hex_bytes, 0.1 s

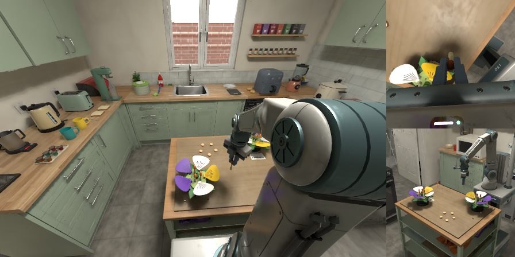R 193 492 410, 1 100 1, 61 0 -80, 12. Base. Camera 707, 0 59 81, 100 0 0

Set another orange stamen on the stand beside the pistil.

705721813800800800E97800800800
